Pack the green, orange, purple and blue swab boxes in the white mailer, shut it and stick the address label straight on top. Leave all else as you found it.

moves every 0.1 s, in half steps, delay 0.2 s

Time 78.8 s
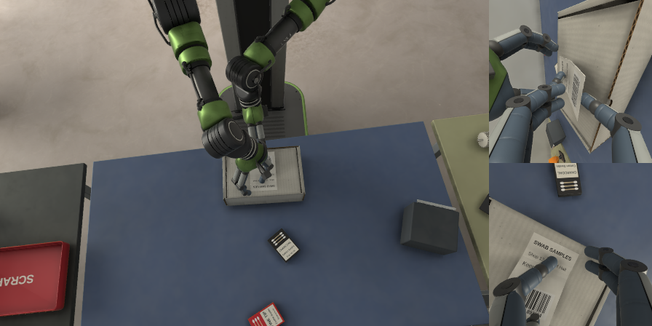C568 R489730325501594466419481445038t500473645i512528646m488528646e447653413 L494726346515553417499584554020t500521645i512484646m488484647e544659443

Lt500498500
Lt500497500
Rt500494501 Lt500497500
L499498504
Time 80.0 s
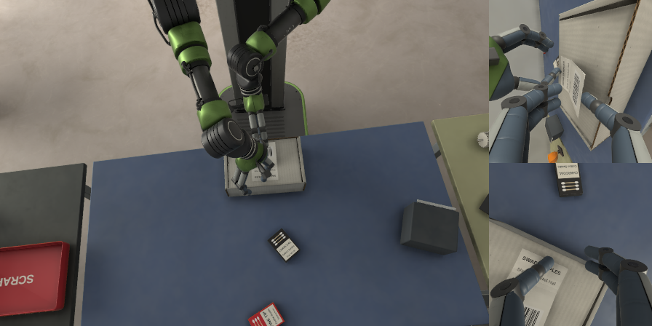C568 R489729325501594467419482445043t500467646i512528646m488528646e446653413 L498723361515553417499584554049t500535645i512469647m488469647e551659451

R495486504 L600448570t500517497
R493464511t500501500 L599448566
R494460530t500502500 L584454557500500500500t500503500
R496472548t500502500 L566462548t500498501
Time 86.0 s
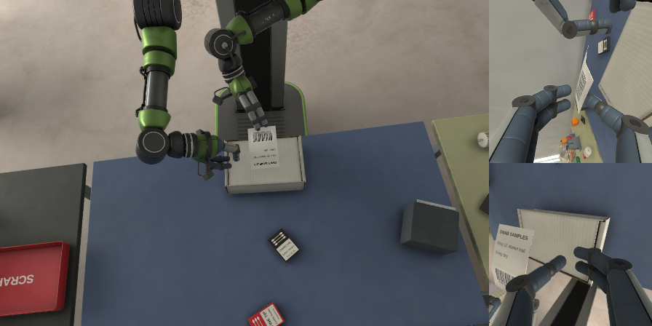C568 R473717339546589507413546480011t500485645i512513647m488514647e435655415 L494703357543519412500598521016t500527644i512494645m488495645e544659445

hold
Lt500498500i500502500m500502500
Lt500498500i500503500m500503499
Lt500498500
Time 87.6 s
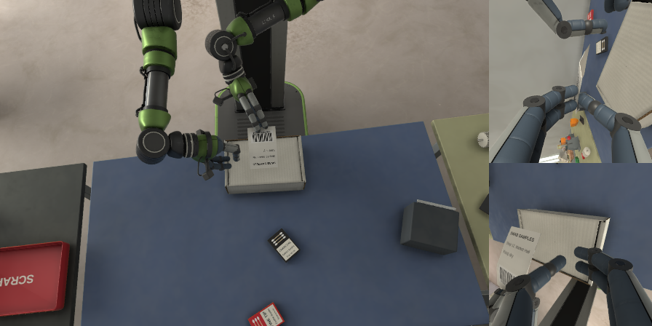C568 R473717338546589507413546480011t500485645i512514647m488514647e435655415 L495705357543520412499598522000t500518644i512502645m488503645e544659445

L505576496524502508500t500501500m500499500
L504566499528502507500t500501500i500499500m500499500
R507500502 L503554503529502504500t500501500m500499500
R531506504 L501538504529500502500i500499501m500499501
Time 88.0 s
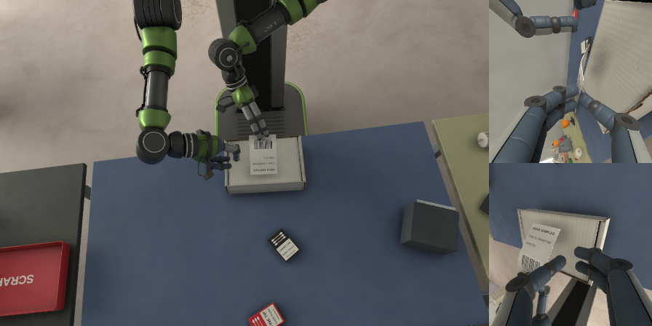C568 R473717338546589507413546480011t500485645i512514647m488514647e435655415 L495717356541533415496594534000t500519644i512502645m488503645e542659444

R560512506 L502528506529500502500t500501501m500499501
R583516506 L501520504526500501500t500494501i500491500m500491500
R596520507 L502516506524500502500t500493501
R598524507 Lt500491501i500491500m500491500
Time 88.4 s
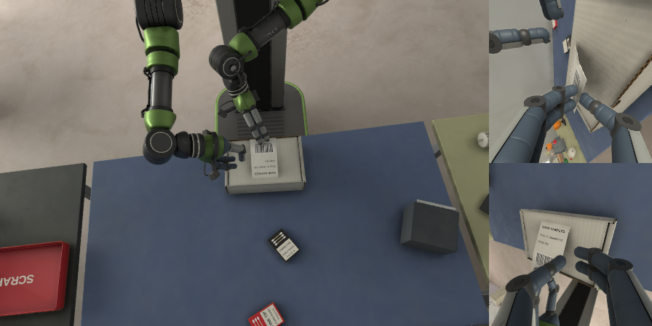C568 R480719339546589507413546480011t500485645i512514647m488514647e437655415 L495723357540546421495587548002t500519645i512500646m488500646e541659442

R592530507 L501504504509500501500t500492500i500493501m500492501
R570540506 Li500495501m500495501
R546548504
R524548502498500501500
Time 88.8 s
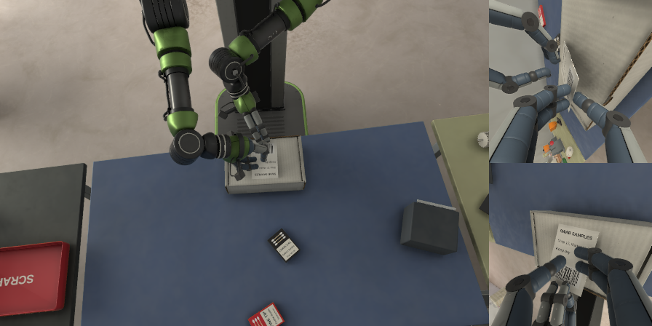C568 R496725340545589507413546480011t500485645i512514647m488514647e441654413 L495724357540552424494584554002t500509646i512490646m488490646e540659441

R511542502 Lt500500499
Lt500501500
Lt500502500
Rm500503501 Lt500502500
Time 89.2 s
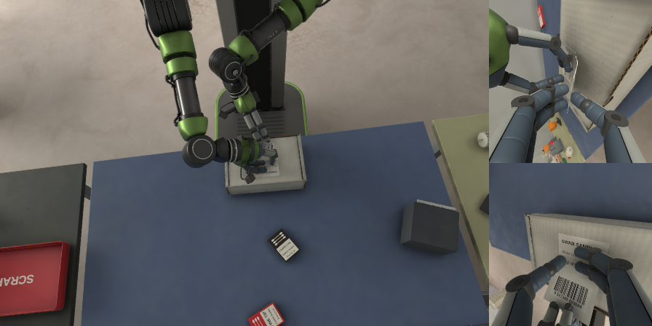C568 R498730339545589507413546480010t500485645i512513646m488512646e442652409 L495724357540552424494584554003t500509645i512489647m488490646e540659441

Ri500502501m500504502 Lt500502500
R501504504m500505502
Ri500503501 Lt500501499
R501500502m500506502
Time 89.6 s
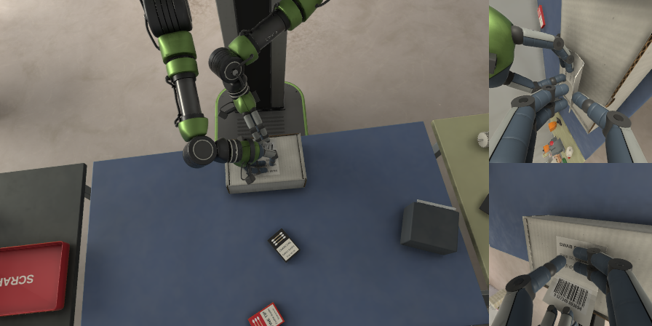C568 R498731339545589506413545480009t500485645i512512646m488511645e442652409 L495724357540552424494584554006t500512646i512489647m488490646e540659441

Rm500507503
Ri500504502
R501500502m500507503
Rm500508503
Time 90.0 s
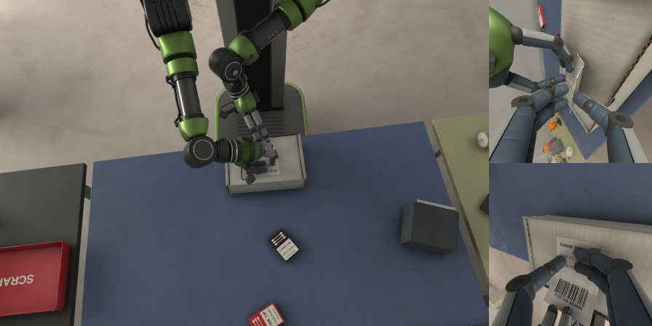C568 R498730339545589507413546480010t500485645i512513646m488512646e442652409 L495724357540552424494584554006t500512645i512489647m488490646e540659441

L500500506t500506500i500495500m500495500
R499506503m500508503 L500500511t500507500
R499508503i500503501 L501500519
Ri500504501m500509503 L499498526t500503500
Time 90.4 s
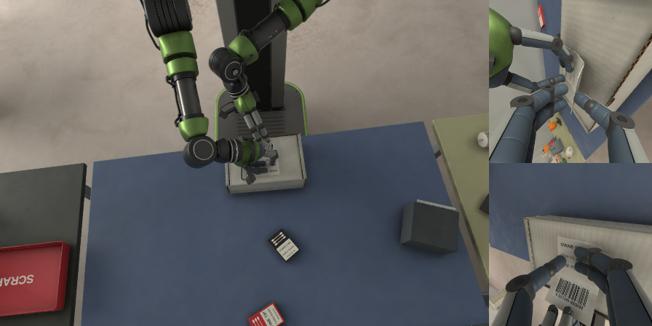C568 R498730339545589507413546480010t500485645i512513647m488512646e443652409 L495724358540552424494584554014t500517645i512486647m488486646e540659441

L500498530m500499500
L499498532t500499500
Ri500506502m500510503 L500498530t500498500
Rm500511503 Lt500497500
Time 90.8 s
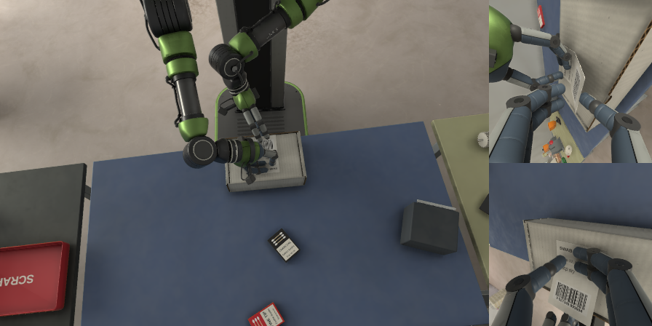C568 R498731339545589507413546480009t500485645i512512646m488512646e443652409 L495724362540552424494584554019t500521646i512484647m488484646e542659443

Ri500507502 Lt500497499
Rm500512503 L501498508t500497499
Ri500507503 Lt500497499
Ri500507503m500512504
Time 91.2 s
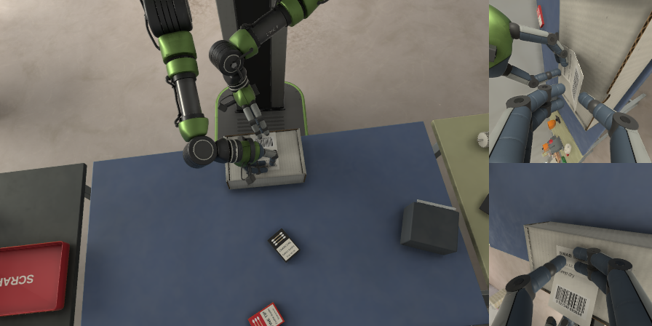C568 R498731339545589507413546480010t500485645i512512646m488512646e443652409 L495724363540552424494584554017t500518646i512484647m488484646e542659443

Ri500508503m500512504
Rm500512504 L499502504
L499504509
Rm500513504 L499506515
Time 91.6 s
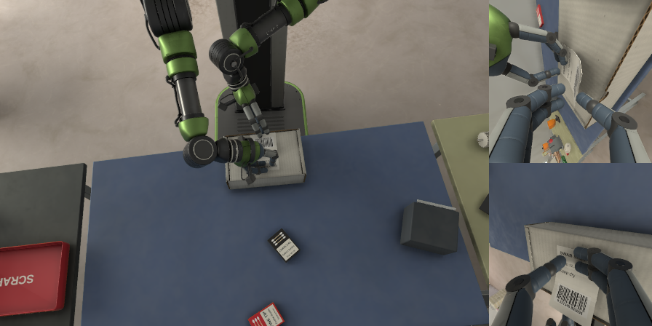C568 R498730339545589506413546480010t500485645i512513646m488513646e443652409 L495724364540552424494584554016t500517645i512484647m488484646e543659444

Ri500508503 L499506520
L500506517
hold
Ri500509503 L500502506
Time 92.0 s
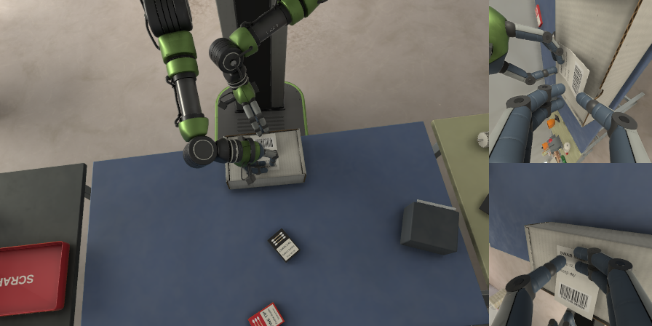C568 R498730339545589506413546480011t500485645i512513646m488513646e443652409 L495725366540552424494584554016t500517645i512484647m488484646e543659444

Rm500514504
hold
hold
R502484506500496500500 L497500522501504508500
R504464516501490502500 L494502543502508518500
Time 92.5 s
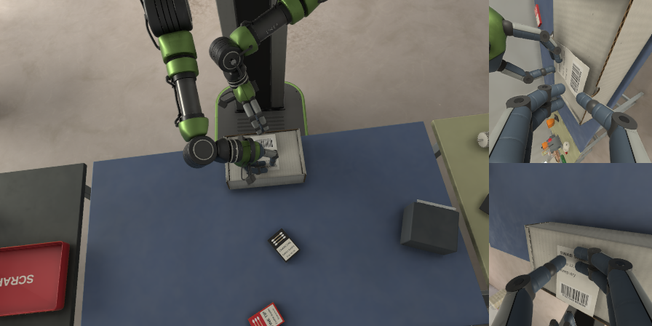C568 R498730339545589506413546480011t500485645i512513646m488513646e443652409 L495726367540552424494584554016t500517645i512484647m488484646e543659444

R503464544 L493508562503514526500
R501474566i500498499m500503500 L494516570504518528500
R500500564i500494498m500492497 L497534561507524525500
R499518545i500493498m500489497 L499554543511530519500
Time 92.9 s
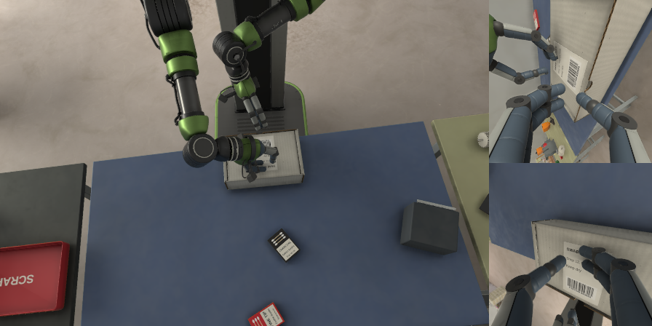C568 R498726342544589508414545477021t500485645i512521649m488526650e442655415 L493727373531556423489582556015t500517645i512484647m488484646e552659449

R499530522 L503572520515532512500
R498528507m500495499 L505580502515532507500
R499500503 L505566483512526504500
R498472511 L506548475
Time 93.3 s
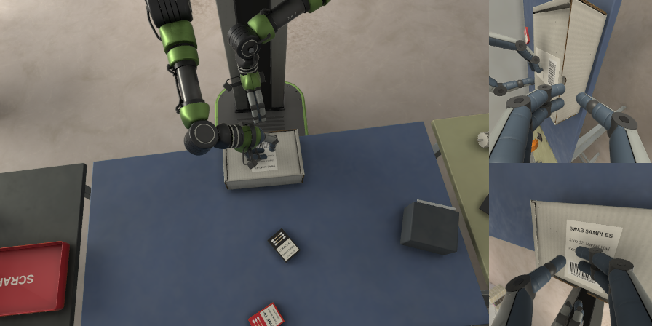C568 R498729350544589509414545476013t500485645i512515647m488516647e441656419 L493735379513563424490578562015t500517645i512484647m488484646e557658453

R496466542 L503526480504508501500
R495478568
R496502565 L501502497
R497520546 L500500500
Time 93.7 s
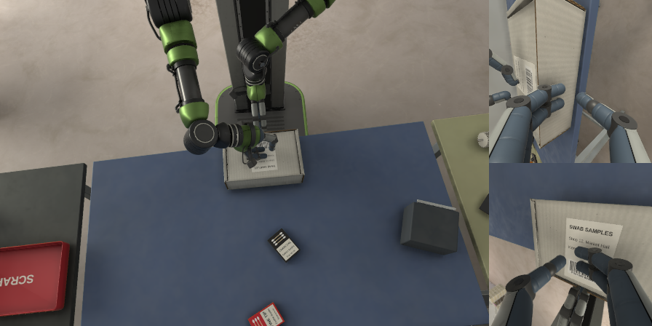C568 R498726354544589509414545476012t500485645i512514647m488515647e440657425 L493743376506567426495574567015t500517645i512484647m488484646e555659452

R499530522
R499532509
R501522502
hold
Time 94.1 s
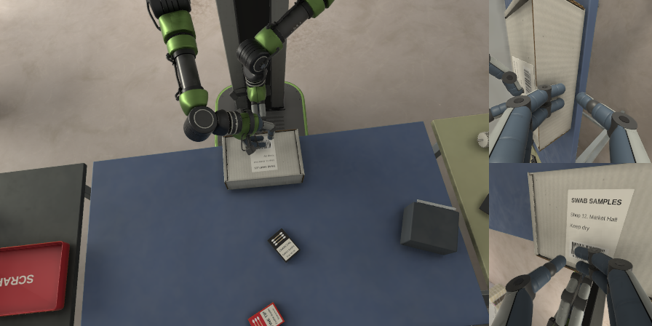C568 R497730359544589509414545476012t500485645i512514647m488514647e439658429 L493743376506567426495574567015t500517645i512484647m488484646e555659452

hold
Ri500501500
hold
Ri500502500
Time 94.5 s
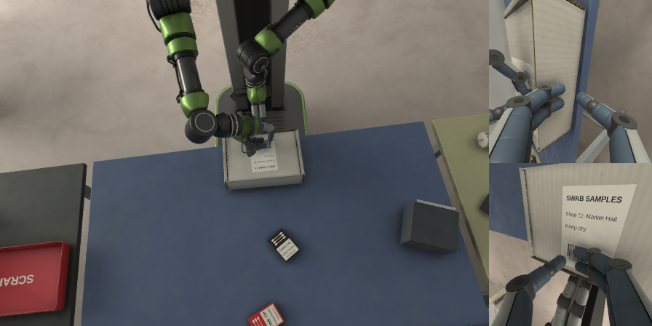C568 R497731359544589509414545476010t500485645i512513647m488513646e439658429 L493744375506567426495574567015t500517645i512484647m488484646e555659452

Rm500502500
hold
Ri500503501m500502501
R501504502
R499508503m500503501
Rm500503501
hold
Ri500505502
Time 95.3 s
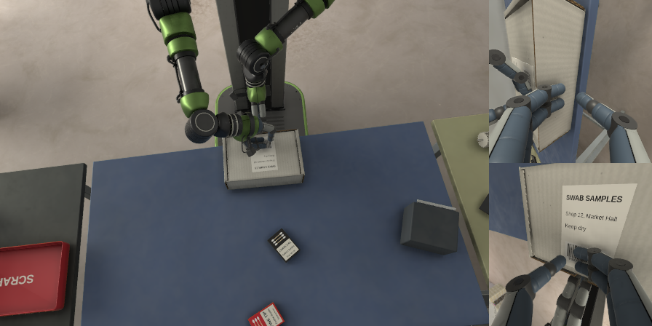C568 R497731359544589509414545476010t500485645i512512645m488512646e439658428 L493743376506567426496574567015t500517645i512484647m488484646e555659452

Rm500505502
hold
Ri500506503m500506503
R501502504i500507503m500507503
R499478504
R491452505500504500500t500496500i500512503m500512503
R463430509499514498500t500487500i500520501m500520501
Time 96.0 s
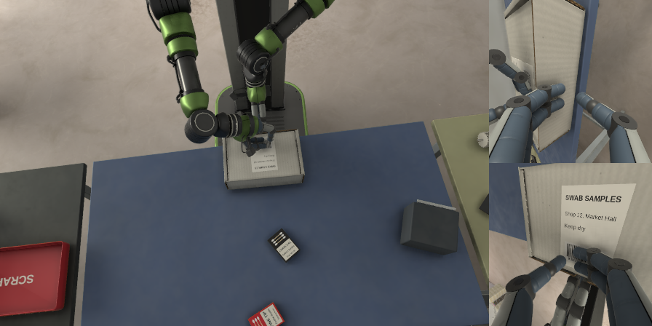C568 R497730359544589509414545476014t500485645i512516648m488516648e439658429 L493744375506567426495574567015t500517645i512484647m488484646e555659452

R431418515499524498500t500480500i500519499m500519499 L500498500
R401420521500534500500t500475500i500521498m500521498 L500498489500502500500
R383424523500540500500t500477500i500518499m500518499 L502498476
R375428524500544500500 L502500463500504500500
